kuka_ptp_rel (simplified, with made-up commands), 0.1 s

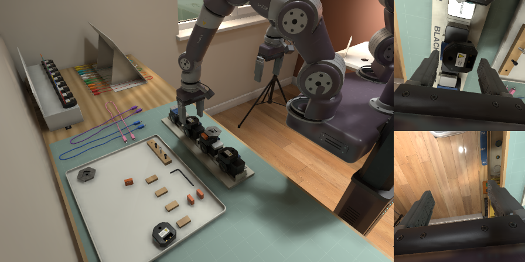R joints -39 14 25 100 0 41 39, 348 44 220, 0 0 -100, 0 100 0, 94. L joints 27 34 22 98 0 26 -26, 409 368 112, 0 0 -100, -1 100 0, 68. Torso joints 769. Base. Camera -246 797 657, 65 -45 -62, -57 -82 0

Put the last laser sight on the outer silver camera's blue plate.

R: PTP_REL {A1 0.00, A2 0.04, A3 -0.02, A4 -0.05, A5 0.00, A6 0.04, A7 0.00}
L: PTP_REL {A1 1.00, A2 -1.93, A3 -0.44, A4 1.11, A5 0.03, A6 1.19, A7 2.30}
